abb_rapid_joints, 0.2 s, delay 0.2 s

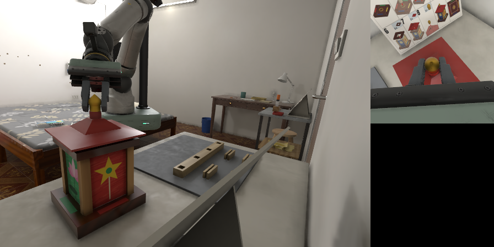R joints -22 31 -47 105 -87 -24 -84, 682 -141 242, 75 -9 -66, -12 -99 0, 25. Torso joints 463. Base. Camera 1138 -149 320, -87 44 -25, 43 90 7
MoveAbsJ [-21.9,31.0,-46.9,105.4,-87.3,-24.3,-84.2], vmax, fine, tool0;
g_MoveTo 25.3;
Set_torso [463.5];
Set_base [0.0,0.0,0.0];

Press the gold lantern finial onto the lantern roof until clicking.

MoveAbsJ [-21.3,31.7,-46.1,106.0,-84.3,-24.2,-87.1], vmax, fine, tool0;
g_MoveTo 46.3;
Set_base [0.0,0.1,0.0];
